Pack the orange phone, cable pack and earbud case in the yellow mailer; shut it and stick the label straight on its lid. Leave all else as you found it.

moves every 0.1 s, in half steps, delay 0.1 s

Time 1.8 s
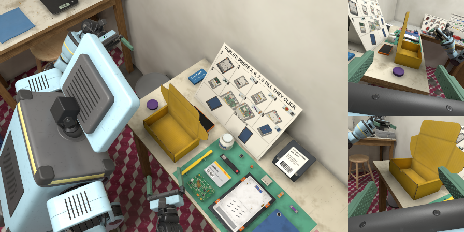C560 R489783354491507599592461511110e447832267 L442772485568507427427497432110e353815490

hold
R500494500 L500494500
R500482500e500476490 L500482500e497480502
R500466500e498456484 L499466498e496462501
R499454498e501446484 L499452498502500499500e497452502
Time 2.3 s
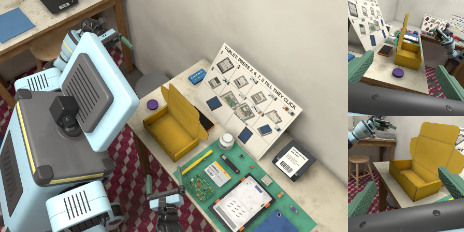C560 R489779354491507599592461511110e448827265 L442767485568507427427497432110e353810491

R499446498500500500500e509446486 L500446500e497450507
R500450500e509450489 L501450502e497452507
R501460502e503456493 L500460500e497458502
R500462500e498458494 L500462500e497462500
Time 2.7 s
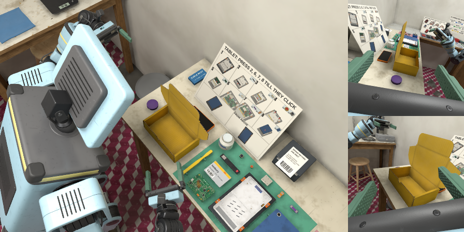C560 R489769354491507599592461511110e449818263 L442758485568507427427498432110e352802492

R500460500e500456493 L500460500e497460500
R500462500e499454491 L500462500e497458500
R500470500e493458493 L500472500e495462496
R500486500e489470495 L501486502498500501500e494474495
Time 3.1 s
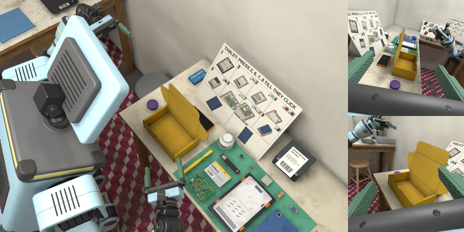C560 R489760354491507599591461511110e449806261 L442748485568507427427498432110e352791491

Re494486495 L501498502
hold
hold
hold
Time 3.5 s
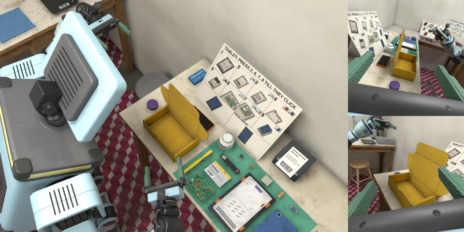C560 R489760354491507599592461511110e448804260 L442748485568507427427497432110e351790491

hold
B500501499
B499504497
L500500500 B498507494
B497511491
